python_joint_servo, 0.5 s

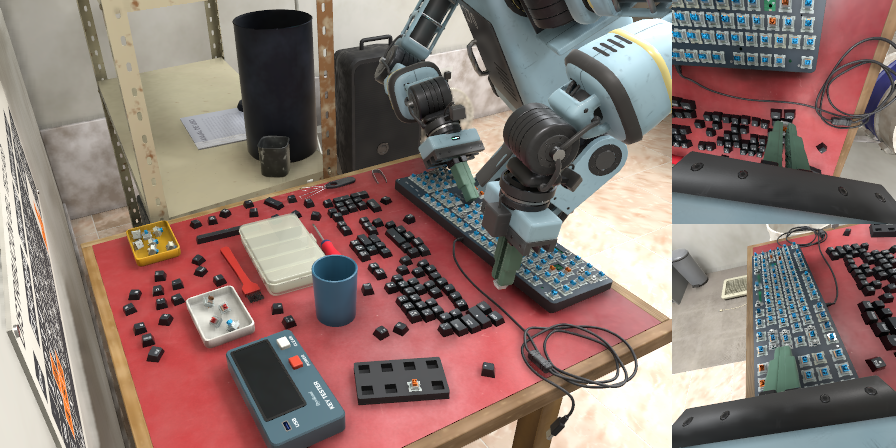R joints 62 -15 -86 89 49 -56 157, 191 313 784, -25 71 -65, 92 38 6, 0. L joints 84 117 -89 113 95 -52 6, 232 610 828, 8 -2 -100, -21 98 -4, 6. Torso joints 399. Base. Camera 514 1258 1346, -6 -84 -54, -100 9 -2
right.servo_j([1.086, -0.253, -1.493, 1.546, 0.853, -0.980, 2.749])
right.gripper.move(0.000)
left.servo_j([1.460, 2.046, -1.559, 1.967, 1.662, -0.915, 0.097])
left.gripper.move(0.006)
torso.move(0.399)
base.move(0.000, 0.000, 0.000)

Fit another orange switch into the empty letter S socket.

right.servo_j([1.084, -0.261, -1.511, 1.500, 0.844, -0.994, 2.746])
left.servo_j([1.467, 2.350, -1.791, 2.292, 1.514, -0.690, 0.262])
left.gripper.move(0.000)
torso.move(0.397)
